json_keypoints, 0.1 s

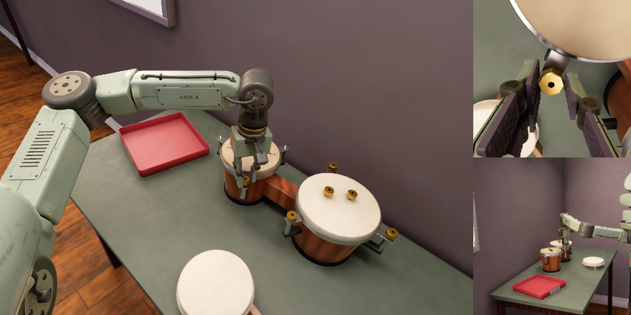R 620 -303 178, 0 0 -100, 37 -93 0, 23. Base. Camera 122 -303 697, 74 4 -68, 12 -99 7
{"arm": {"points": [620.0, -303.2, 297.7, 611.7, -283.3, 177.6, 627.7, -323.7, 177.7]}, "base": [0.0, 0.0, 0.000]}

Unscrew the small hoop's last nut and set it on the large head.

{"arm": {"points": [620.0, -302.9, 300.7, 603.8, -291.4, 180.8, 634.4, -313.9, 180.5]}, "base": [-0.2, 0.1, 0.000]}
